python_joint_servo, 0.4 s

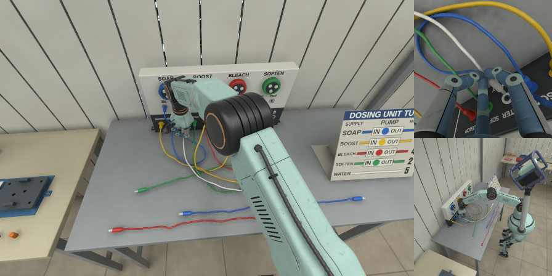R joints -22 53 56 -5 60 5, 618 246 61, 8 0 -100, 94 33 7, 0, tips 0 -7 147, 12 4 147, -4 2 147. Torso joints 278. Base. Head -6 49. Camera 50 202 676, 66 -7 -75, -10 -99 0
arm.servo_j([-0.383, 0.919, 0.979, -0.094, 1.048, 0.084])
arm.gripper.move(0.000)
arm.move_thumb(0.000, -0.007, 0.147)
arm.move_index(0.012, 0.004, 0.147)
arm.move_middle(-0.004, 0.002, 0.147)
torso.move(0.278)
base.move(0.000, 0.000, 0.000)
head.move(-0.102, 0.851)

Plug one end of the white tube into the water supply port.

arm.servo_j([-0.377, 0.962, 0.883, -0.094, 1.101, 0.120])
arm.gripper.move(0.004)
arm.move_thumb(0.000, 0.006, 0.139)
arm.move_index(-0.007, -0.004, 0.136)
arm.move_middle(0.013, -0.007, 0.134)
